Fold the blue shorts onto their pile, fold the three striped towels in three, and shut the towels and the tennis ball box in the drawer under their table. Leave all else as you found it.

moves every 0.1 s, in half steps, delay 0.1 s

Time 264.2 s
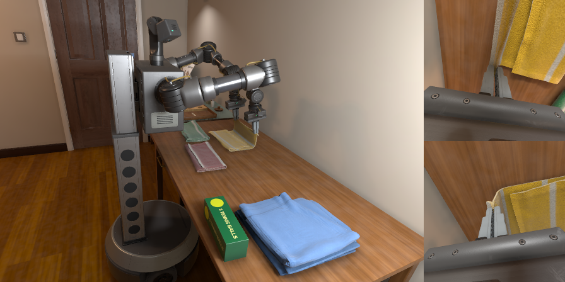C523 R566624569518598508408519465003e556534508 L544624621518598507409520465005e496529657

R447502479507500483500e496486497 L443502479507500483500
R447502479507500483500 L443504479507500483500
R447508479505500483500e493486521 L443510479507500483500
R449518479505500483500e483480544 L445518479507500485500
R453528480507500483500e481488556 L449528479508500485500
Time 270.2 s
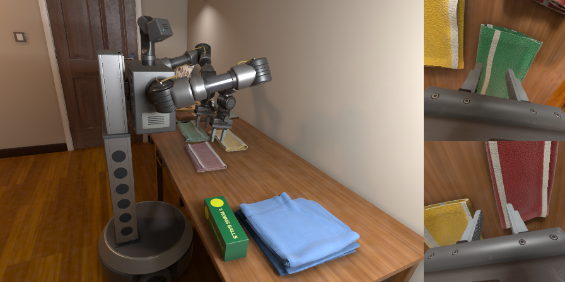C523 R509632550484599494408483465045e542533505 L487632598484599494408483464045e483531653

B450500501
R498498500 B444500501
B440500500
B437500500
B434500500
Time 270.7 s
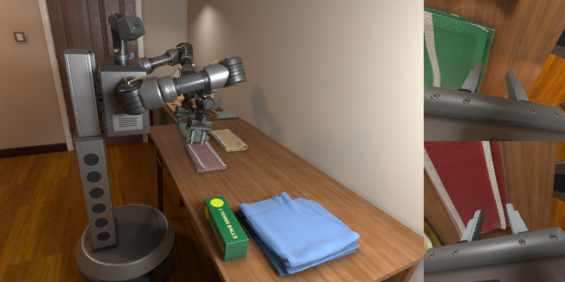C523 R483631540484599494408483464045e519533496 L461632587484599494408483464045e461531644

B431500500
B431500500
B431500501
B431500501
B432500500
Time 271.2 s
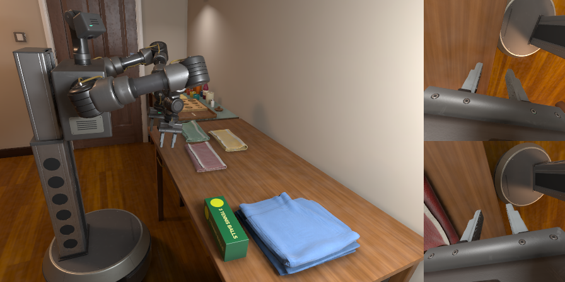C523 R447631526484599494408483464045e484533482 L425631574484599494408483464045e425531631

B434500500
B437500500
B442500501
B446500501
B452500500
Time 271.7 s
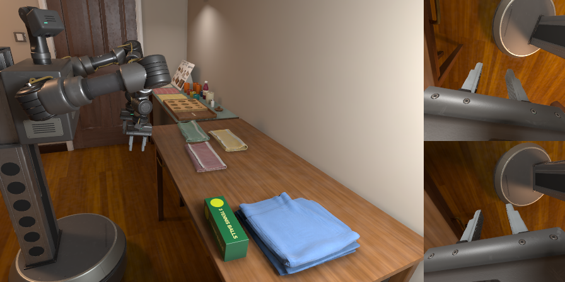C523 R412631512484599494408483464045e446533468 L390631560485599494408483464045e387531616

B458500500
B464500500
B471500500
B479500500
B487500500
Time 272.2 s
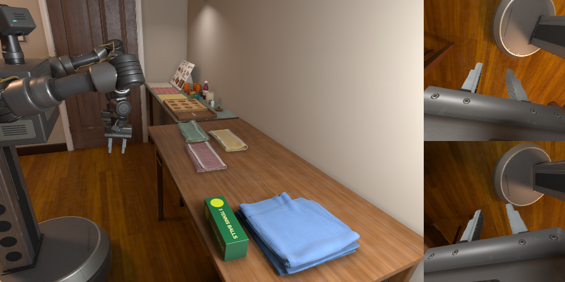C523 R395631505485599494408483464045e429533461 L372631553485599494408483464045e370531609

hold
hold
hold
hold
hold
